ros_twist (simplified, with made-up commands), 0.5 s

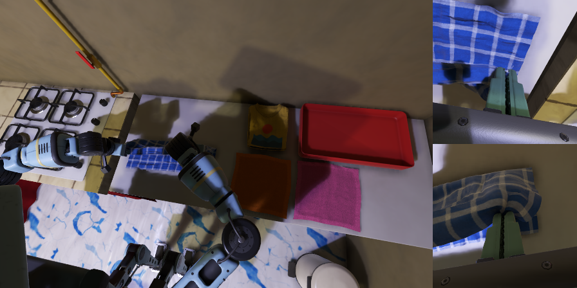R 599 -252 133, 24 0 -97, 0 -100 0, 2. L 570 72 107, 19 0 -98, 0 100 0, 3. Base. Camera 370 -456 898, 33 15 -93, 16 -98 -11

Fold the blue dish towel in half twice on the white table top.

right_twist: {linear: {x: -0.060, y: 0.000, z: -0.071}, angular: {x: -0.01, y: 0.23, z: 0.00}}
right_gripper: {position: 0.003}
left_twist: {linear: {x: -0.031, y: 0.000, z: -0.055}, angular: {x: 0.00, y: 0.17, z: 0.00}}
left_gripper: {position: 0.003}
cmd_vel: {linear: {x: 0.000, y: 0.000}, angular: {z: 0.000}}
